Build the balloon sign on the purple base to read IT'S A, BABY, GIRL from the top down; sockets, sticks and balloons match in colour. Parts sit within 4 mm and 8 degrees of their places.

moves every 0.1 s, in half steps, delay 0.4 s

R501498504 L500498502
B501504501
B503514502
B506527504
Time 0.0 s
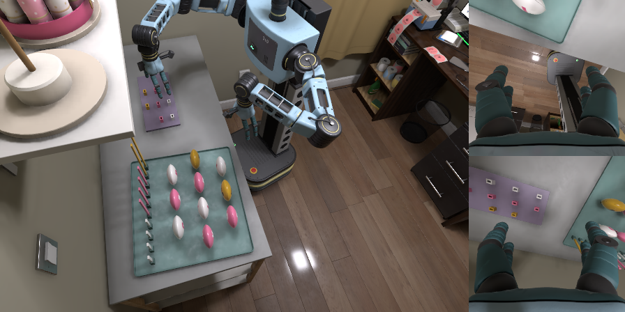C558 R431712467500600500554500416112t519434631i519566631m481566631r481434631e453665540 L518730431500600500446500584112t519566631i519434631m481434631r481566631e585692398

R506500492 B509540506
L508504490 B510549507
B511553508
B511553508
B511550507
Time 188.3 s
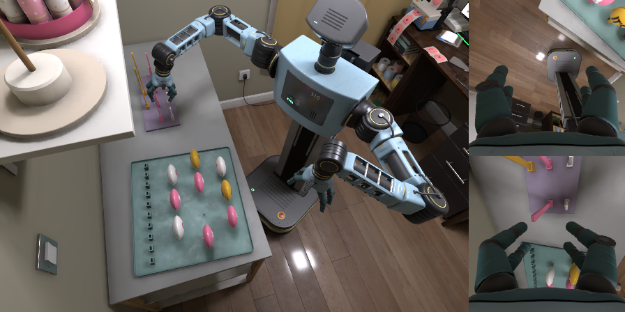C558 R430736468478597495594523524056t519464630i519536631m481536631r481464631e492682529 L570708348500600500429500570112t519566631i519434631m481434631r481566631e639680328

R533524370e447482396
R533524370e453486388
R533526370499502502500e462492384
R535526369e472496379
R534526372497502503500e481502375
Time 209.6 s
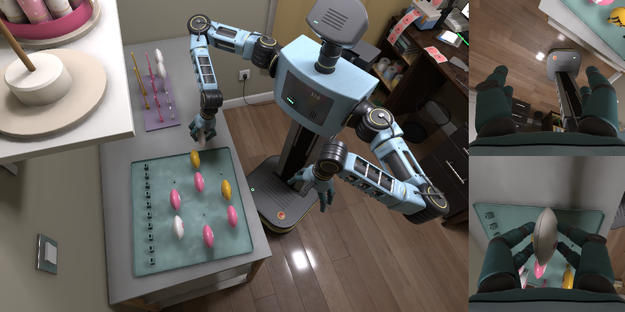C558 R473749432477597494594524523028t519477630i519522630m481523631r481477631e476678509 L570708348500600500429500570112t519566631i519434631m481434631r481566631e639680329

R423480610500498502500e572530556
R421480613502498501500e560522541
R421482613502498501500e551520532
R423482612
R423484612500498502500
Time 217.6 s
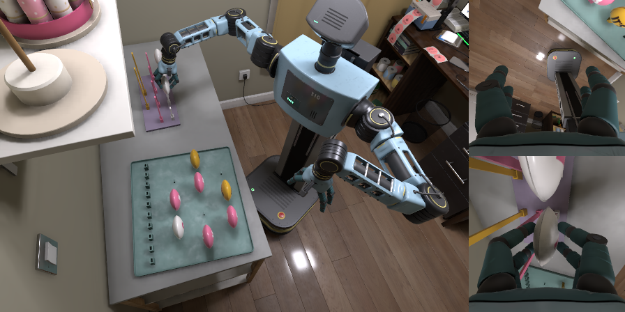C558 R428748503476597493593526527029t518477630i519523630m481523631r481477631e510690540 L570708348500600500429500570112t519566631i519434631m481434631r481566631e639680328

Rt500502499i500497499m500496499r500503499
Rt500499500i500501500m500501500r500499500
Rt500498500i500502500m500502500r500498500
Rt500496500i500504500m500504500r500496500
Rt500492500i500508500m500507500r500492500
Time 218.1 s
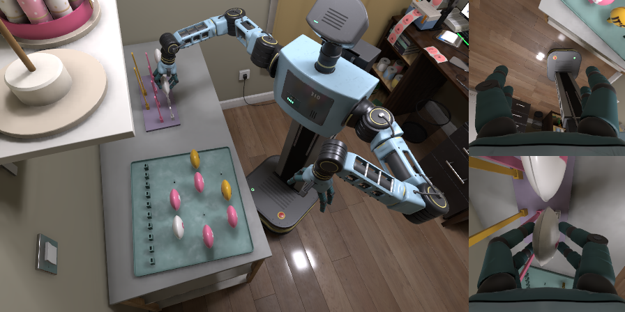C558 R427748502476597493593525528031t518477631i519524630m481524631r481476631e509690540 L570708348500600500429500570112t519566631i519434631m481434631r481566631e639680328

Rt500492500i500508500m500507500
R502498500t500495500i500504500m500504500r500495500
Rt500499500r500498500
hold
hold
hold
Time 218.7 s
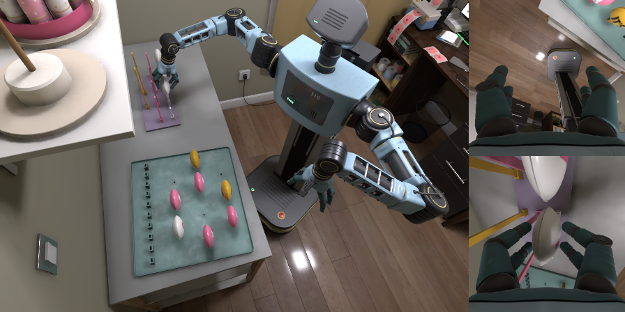C558 R427748502475597493593526527047t519468631i519531631m481531631r481469631e509690540 L570708348500600500429500570112t519566631i519434631m481434631r481566631e639680328

R502480501t500496500i500504500m500504500r500496500
R502462501
R502448501r500497500
R502446500
R502456500
R502470500
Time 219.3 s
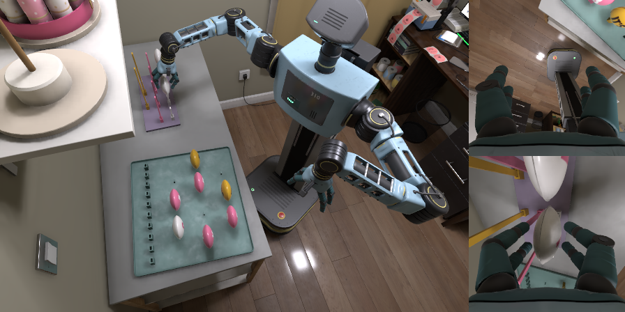C558 R427746502475597493593526527052t519466631i519534631m481534631r481466631e509690540 L570708348500600500429500570112t519566631i519434631m481434631r481566631e639680328

R502484501
hold
hold
hold
B500501500
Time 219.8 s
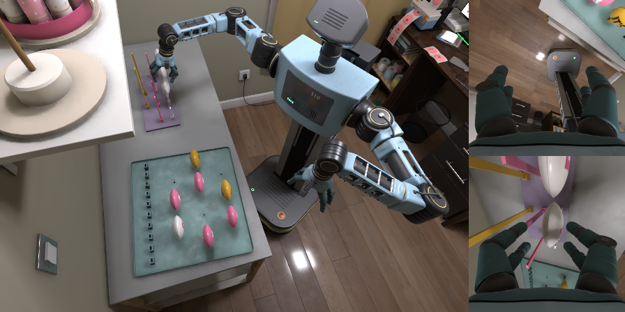C558 R427737502475597493593526527057t519463631i519536631m481536631r481464631e509688540 L570708348500600500429500570112t519566631i519434631m481434631r481566631e639680328

B504508500
R504498499 B510521499
B517535498
B522544498
B525548498
B524547498
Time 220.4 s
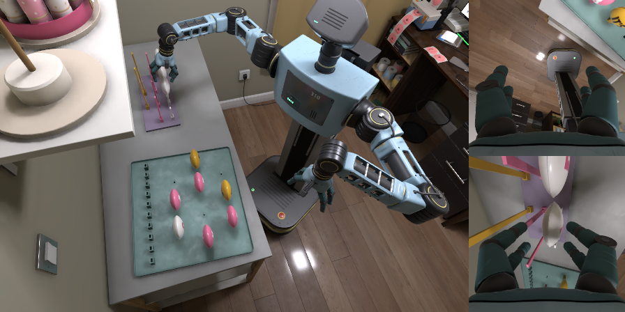C558 R427737502476597492593526527057t519463631i519536631m481536631r481464631e510688539 L570708348500600500429500570112t519566631i519434631m481434631r481566631e639680327

B519540499
B513528499
B506513499
hold
hold
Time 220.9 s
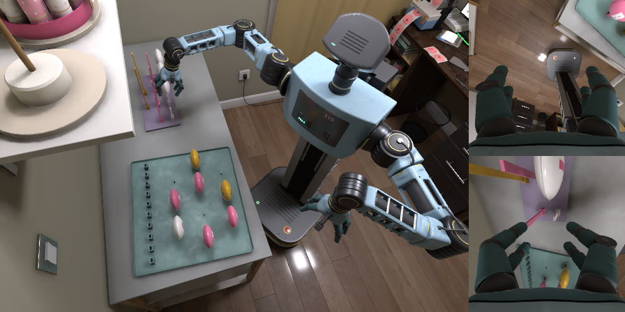C558 R436736477475597493593526527057t519463631i519536631m481536631r481464631e518688516 L578708322500600501429499571112t519566631i519434631m481434631r481566631e647680303

hold
R501498496500498500500
hold
hold
hold
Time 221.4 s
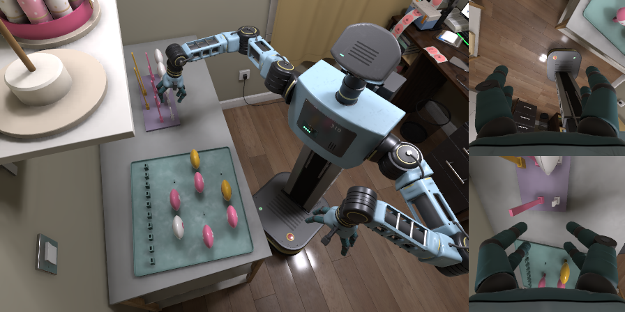C558 R439737472475597493593526526057t519463631i519537631m481536631r481464631e522688508 L581708317500600500430500571112t519566631i519434631m481434631r481566631e649680295

hold
hold
hold
hold
R505500472
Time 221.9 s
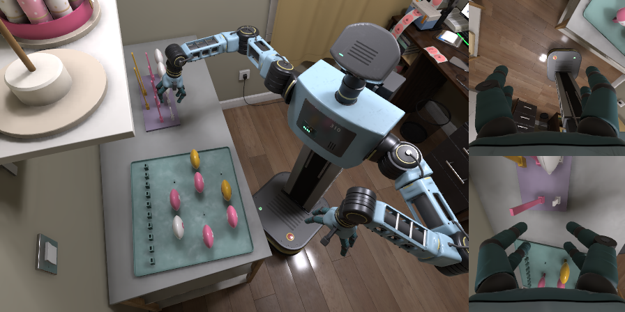C558 R439737471475597493593526527057t519463631i519537631m481536631r481464631e521688508 L581708316500600500430500571112t519566631i519434631m481434631r481566631e649680295

R508504442
R512508408500500498500
R513508387
R516510374
R519510369500500498500
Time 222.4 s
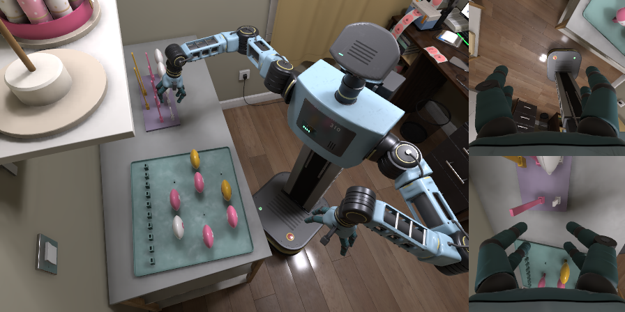C558 R439737470475597493593526527057t519463631i519537631m481536631r481464631e521688508 L580708316500600500430500571112t519566631i519434631m481434631r481566631e649680295

R520512367500502498500
R522512367
R522512365
R520512365
R522512367500502500500
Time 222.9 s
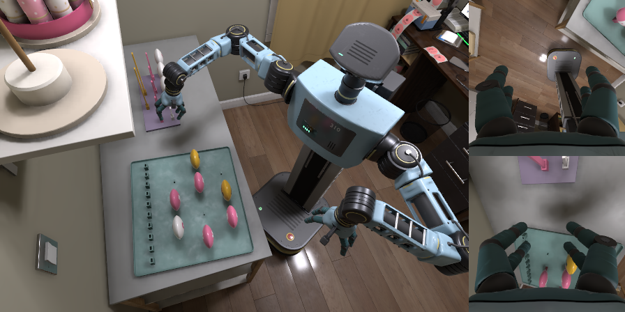C558 R441739446476597493593525527057t519463631i519537631m481536631r481464631e510684502 L580708316500600500430500571112t519566631i519434631m481434631r481566631e649680295

R522512367e435474399
R524512366e440474391
R522510367498502500500e448476385
R525510368e458484381
R525510368498502500500e467488378
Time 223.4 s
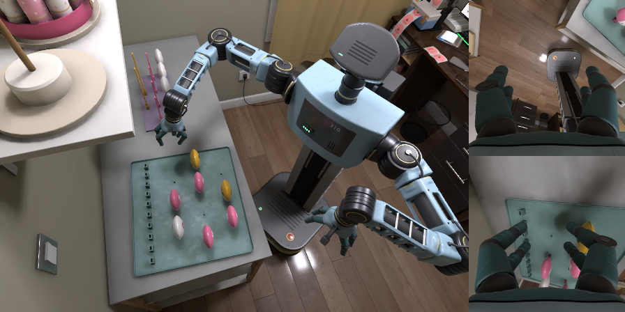C558 R445743416477597494594524526057t519463631i519537631m481536631r481464631e493679486 L580708316500600500430500571112t519566631i519434631m481434631r481566631e649680295

R526510368e477494376
R526512368499502502500e488496369
R528512367499502502500
R529510369499502502500
R529508371497502503500
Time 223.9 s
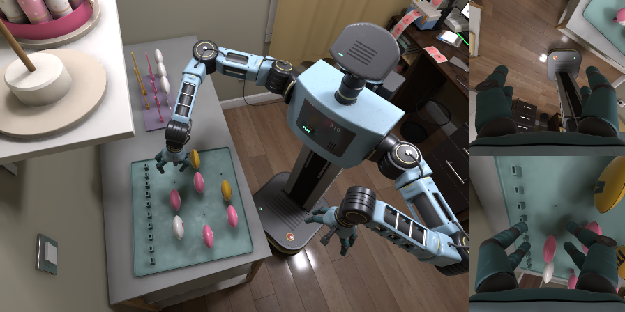C558 R449746386477597495594523524057t519463631i519537631m481536631r481464631e482674461 L580708316500600500430500571112t519566631i519434631m481434631r481566631e649680295

R531510377497502503500
R529508387497502503500
R526508405
R516504434
R509502461
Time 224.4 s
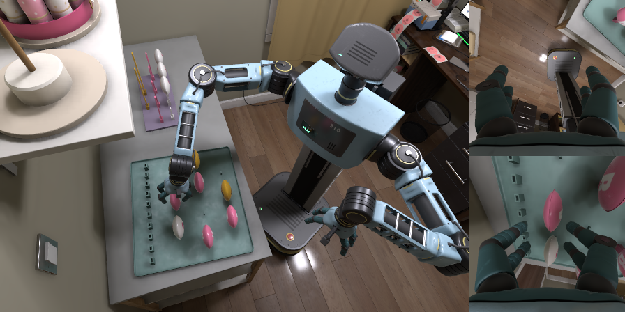C558 R455749357476597496594524523057t519463631i519537631m481536631r481464631e481675432 L581708316500600500430500571112t519566631i519434631m481434631r481566631e649680295

R502500485
hold
hold
hold
hold
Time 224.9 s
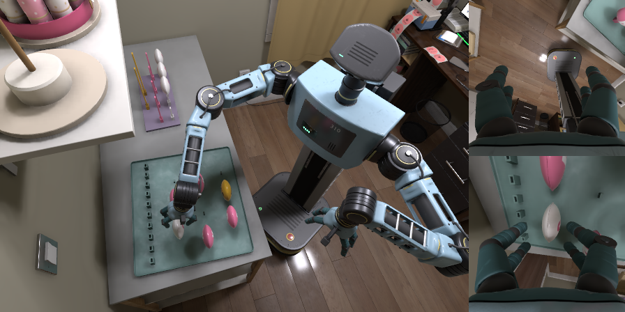C558 R460750337475597495594525522057t519463631i519537631m481536631r481464631e488679413 L581708315500600500430500571112t519566631i519434631m481434631r481566631e649680295

hold
hold
R499498504
hold
R499500504
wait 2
R500508502500502500500
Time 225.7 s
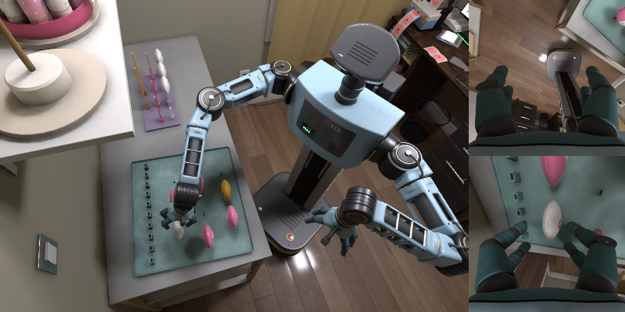C558 R460750336475597494594525522057t519463631i519537631m481536631r481464631e489679413 L581708316500600500430500571112t519566631i519434631m481434631r481566631e649680295

R499522502
R499542502
R497556503
R497562503499500502500
R496558501t500504500i500496500m500496500r500503500
R499546502i500494500m500494499r500506499
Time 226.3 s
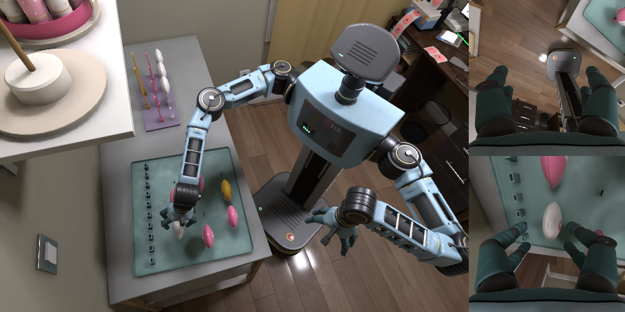C558 R459752336475597495594525521057t519463631i519537631m481536631r481464631e489680412 L581708316500600500430500571112t519566631i519434631m481434631r481566631e649680295

R499532502i500496500m500497500r500503500
R500516502t500503500i500495500m500495500r500505500
Rt500501500i500500501m500500501r500500501
hold
Rt500505500i500496500m500495500r500505500
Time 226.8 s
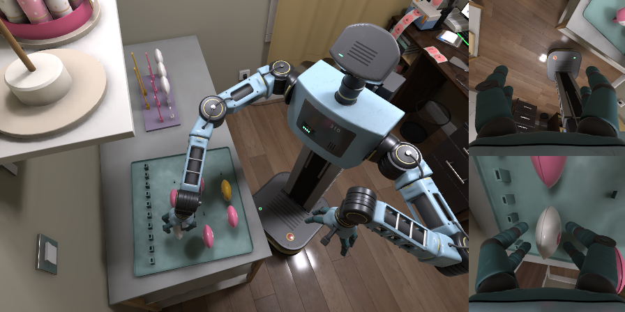C558 R458765336474597495594526521052t519466631i519534631m481534631r481466631e491686410 L581708316500600500430500571112t519566631i519434631m481434631r481566631e649680295

Ri500495500
Ri500495500
Rt500505500i500495500m500495500r500506500
Rt500505500i500495500m500495500r500505500
Ri500495500m500499500r500501500
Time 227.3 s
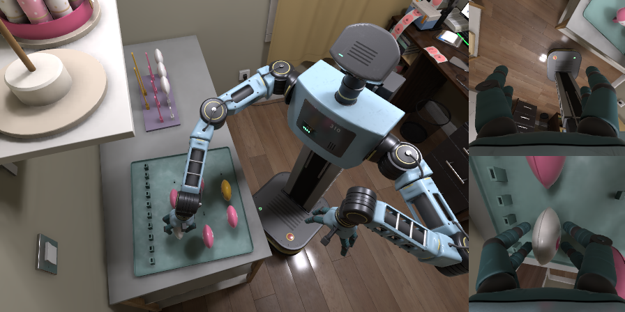C558 R458767336474596494594526521045t519470631i519531631m481530631r481470631e491688409 L581708316500600500430500571112t519566631i519434631m481434631r481566631e649680295

Rt500501500i500496499m500496499r500504499
Rt500504498i500491497m500490497r500509497
Rt500507498i500486496m500485496r500514496
Rt500508498r500514496
Ri500488497
Rm500488497
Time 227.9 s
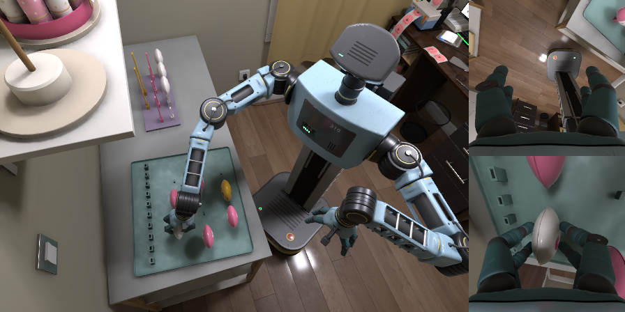C558 R458767336474596494594526521035t519475631i519526632m481527631r481474631e491688409 L581708316500600500430500571112t519566631i519434631m481434631r481566631e649680295

hold
hold
R501482504
R501464504
R500444502
R500434502
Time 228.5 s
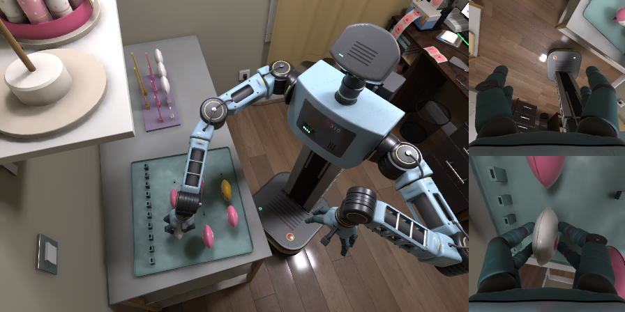C558 R458767336474596494594526521030t519477630i519523631m481524631r481477631e491688409 L581708316500600500430500571112t519566631i519434631m481434631r481566631e649680295

R499424511
R494418524
R484416550
R477418572
R470424594500498498500e468452595
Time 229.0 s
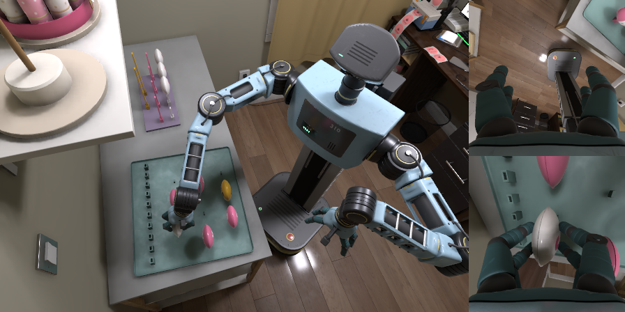C558 R458757336474596494594527521032t519476631i519525631m481525631r481476631e490683411 L581708316500600500430500571112t519566631i519434631m481434631r481566631e649680295

R468432609
R467444622
R468458628502498500500
R469470632
R470482635502498500500
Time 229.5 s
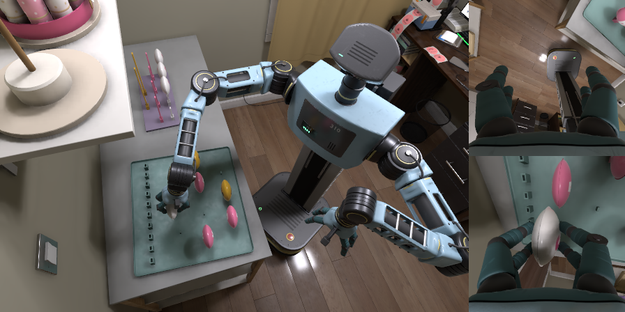C558 R454739349474596493594527521033t519476631i519525631m481525631r481476631e483673425 L581708316500600501430500571112t519566631i519434631m481434631r481566631e649680295

R473490637501498498500
R475496638501498498500
R477500638
R479504637502498500500
R479508637502498500500
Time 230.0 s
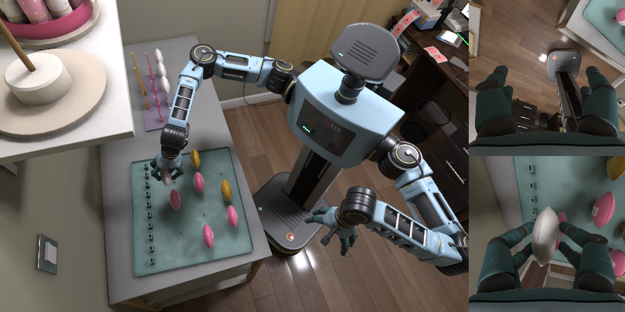C558 R447732377474596493594527523033t519476631i519525631m481525631r481475631e481669452 L581708316500600500430500571112t519566631i519434631m481434631r481566631e649680295

R481508637502498500500
R481510637502498500500
R483510636502498500500
R483510636502498500500e566534572
R485510636e566536564
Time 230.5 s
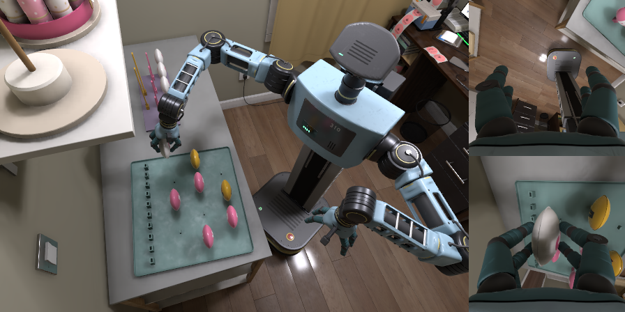C558 R442732407475597492593526524033t519476631i519525631m481525631r481475631e488675478 L580708316500600500430500571112t519566631i519434631m481434631r481566631e649680295

R485510636e563536554
R487512635
R486512633
R487510629502498501500
R490510618
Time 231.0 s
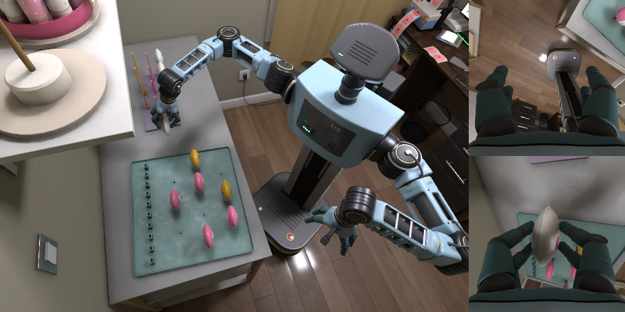C558 R438734438476597492593526526033t519476631i519525631m481525631r481475631e502682497 L580708316500600500430500571112t519566631i519434631m481434631r481566631e649680295

R492508601e535514518
R495506571e523512511
R497502544e514512505
Re504506501
hold
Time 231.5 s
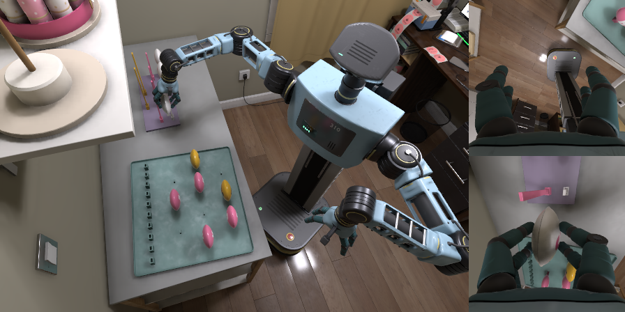C558 R435737466475597492593526527033t519476631i519525631m481525631r481475631e515687505 L580708316500600500430500571112t519566631i519434631m481434631r481566631e649680295

R502498501
hold
hold
hold
hold
R505498497
